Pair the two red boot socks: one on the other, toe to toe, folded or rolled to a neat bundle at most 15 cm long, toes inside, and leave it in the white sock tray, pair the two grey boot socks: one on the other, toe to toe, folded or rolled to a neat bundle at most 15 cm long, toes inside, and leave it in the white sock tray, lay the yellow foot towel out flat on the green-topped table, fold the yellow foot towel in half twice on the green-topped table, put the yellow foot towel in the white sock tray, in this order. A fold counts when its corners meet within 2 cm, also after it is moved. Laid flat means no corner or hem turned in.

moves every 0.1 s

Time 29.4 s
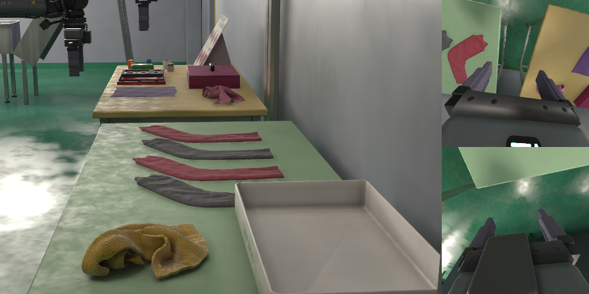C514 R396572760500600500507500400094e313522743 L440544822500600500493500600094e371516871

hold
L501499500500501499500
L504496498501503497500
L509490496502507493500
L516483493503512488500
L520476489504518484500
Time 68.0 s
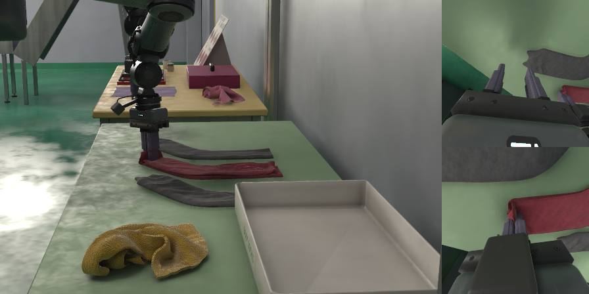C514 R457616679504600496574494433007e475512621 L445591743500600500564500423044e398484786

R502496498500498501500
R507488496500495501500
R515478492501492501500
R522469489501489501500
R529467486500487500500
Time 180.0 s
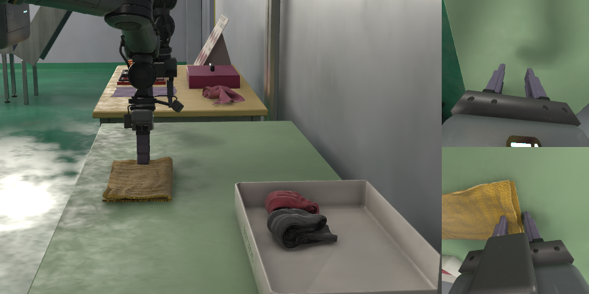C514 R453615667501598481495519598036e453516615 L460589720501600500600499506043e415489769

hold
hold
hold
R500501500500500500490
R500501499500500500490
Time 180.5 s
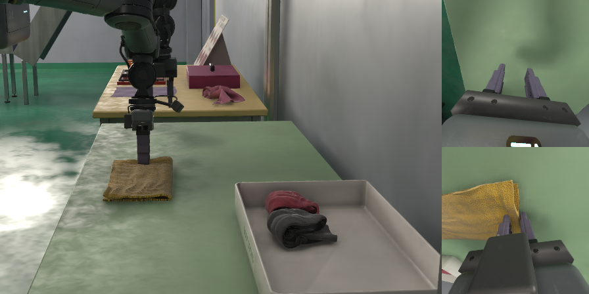C514 R453616667501598481495519598020e453516615 L460589720501600500600499506043e415489769

R500500497500500500494
R500500496
R500501495500500500493
R500501493500500500493
R501501492e504496494
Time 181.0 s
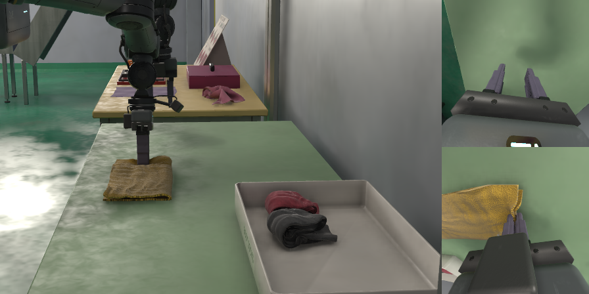C514 R453615665501598481495519598007e454515613 L460589720501600500600499506043e415489769

R501501493e503496496
Re502499496
hold
hold
hold
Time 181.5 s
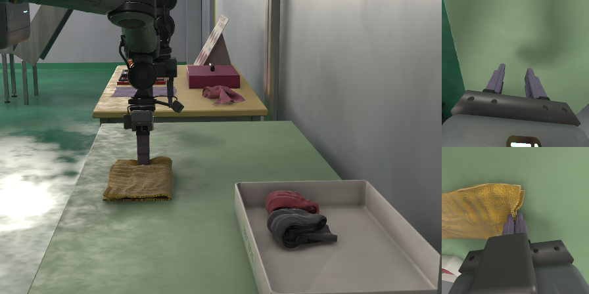C514 R453615663501598481495519598007e455514612 L460589720501600500600499506043e415489769

hold
R500496496502501500500
R500489492504501501500e511486484
R502481484507500501500e518475470
R502473479510500501500e522475454
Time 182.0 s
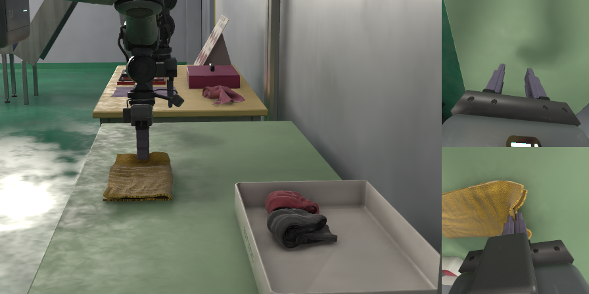C514 R454609659501599489495511599006e460508604 L460589720501600500600499506043e415489769

R502469473511500501500
R502469469511500501500
R502474466512500501500
R503478463512500502500
R502484461512500502500
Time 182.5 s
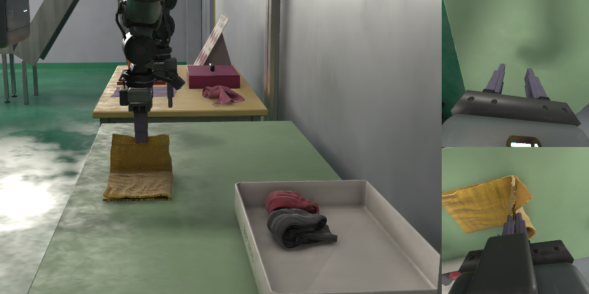C514 R455594640499599512495488599006e467500568 L460589720501600500600499506043e415489769

R502490459512501501500e489504425
R503496458512501501500e480510424 Le501499499
R503501458512500501500
R503508459512500501500 L501500500
R503514459512500502500
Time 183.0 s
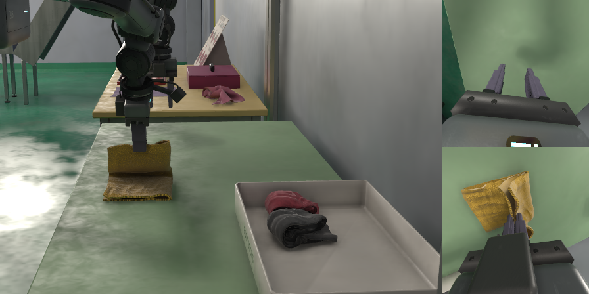C514 R456594617497594534496466594006e454504527 L460589720501600500600499506043e415489769

R502519462512500502500
R502524465512500501500
R502527470512500501500
R502527475512500501500
R502521482509501500500
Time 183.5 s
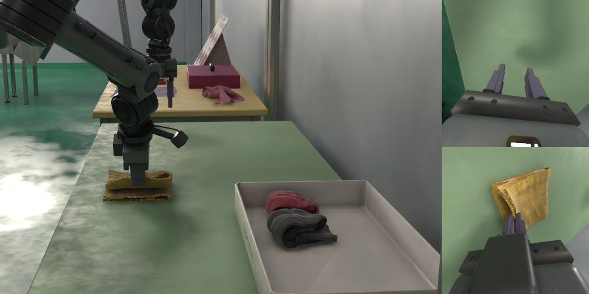C514 R457607601495585553497447585006e432513504 L460589720501600500600499506043e415489769

R501513489505501500524
R501506496503500500500e497500498
hold
hold
hold
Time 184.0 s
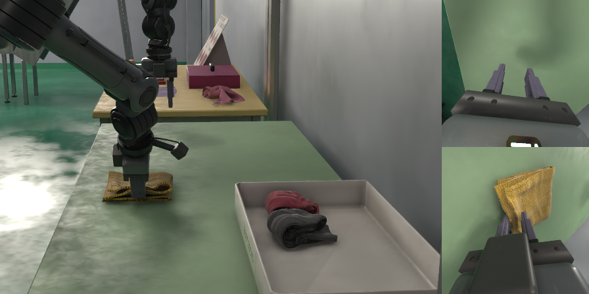C514 R457610598496582558498442582030e429513502 L460589720501600500600499506043e415489769

hold
R500500499
R500499496
R500498492
R501494486498500500500
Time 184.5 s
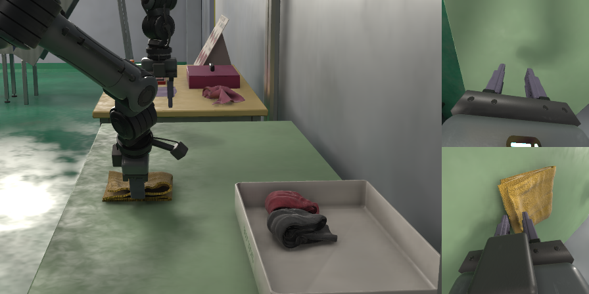C514 R457609596496582557498443582030e428513501 L460589720500600500600500506043e415489769

R502490482496499499500
R502485485492499499500
R500481491488498499532
R499481499484498498500
R496482506482499498500
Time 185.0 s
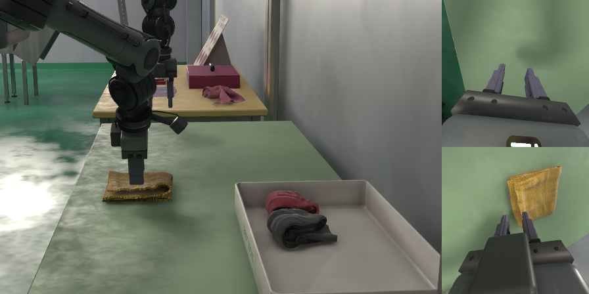C514 R457600590497592538494462592030e429507501 L460589720501600500600499506043e415489769

R494485513481499498500
R492489517481499499500e549485544
R492490518481500499500
R492490517483500499500
R494493513487500499500
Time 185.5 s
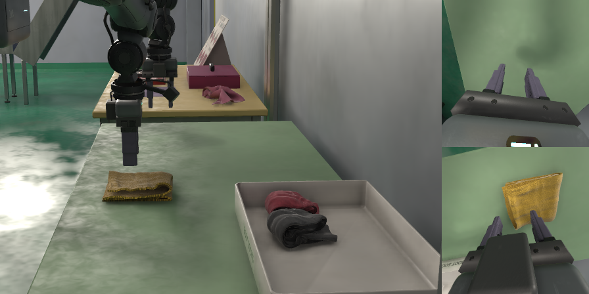C514 R453594599499600506493494600062e453500524 L460589720500600500600499506043e415489769

R496496507492500499500e518488532
R498498502496500499500
hold
hold
hold
R500502507499500501497e506493514
